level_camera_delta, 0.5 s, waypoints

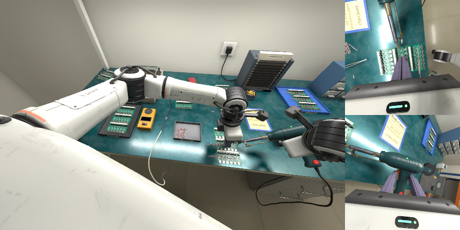R 452 403 206, 55 76 35, 80 -60 7, 43. L 241 498 255, 25 97 -3, -11 -1 -99, 1. Base. Head 27 50. Camera 521, 0 76 64, 100 0 0

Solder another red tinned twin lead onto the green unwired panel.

R500499500501500500499 L500500500500500500505 B500500500 E499500
